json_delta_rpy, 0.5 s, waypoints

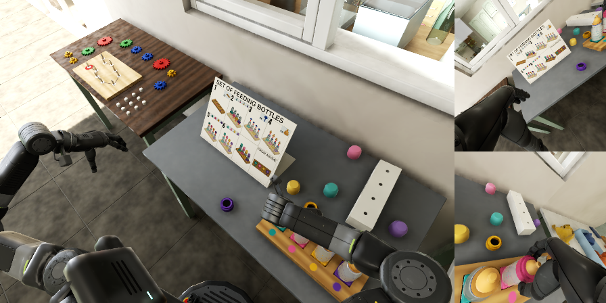R 434 -218 143, -1 0 -100, 54 -84 0, 51, tips 15 13 125, 24 79 125, 6 79 125, -10 42 56, -22 42 51. L 330 434 293, 0 -1 -100, -94 34 0, 96, tips 15 12 123, 21 -106 124, 4 -106 125, -13 -107 122, -28 -104 102. Base. Camera 97 -199 974, 49 33 -81, 45 -89 -10

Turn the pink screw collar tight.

{"right": {"rotation": {"roll": 0.4, "pitch": -0.1, "yaw": 60.8}, "grip": 0.62, "thumb": {"thumb_x": 0.1, "thumb_y": -3.0, "thumb_z": 0.0}, "index": {"index_x": -0.1, "index_y": 4.9, "index_z": 0.0}, "middle": {"middle_x": 1.0, "middle_y": 5.4, "middle_z": 0.0}, "ring": {"ring_x": 0.1, "ring_y": -1.2, "ring_z": 7.8}, "little": {"little_x": 0.8, "little_y": -2.1, "little_z": 6.4}}, "left": {"position": {"x": -0.1, "y": -0.1, "z": 0.0}, "rotation": {"roll": -0.3, "pitch": -0.2, "yaw": 0.5}}, "base": {"forward": 0.2, "left": 0.1, "turn_left": 0.0}}
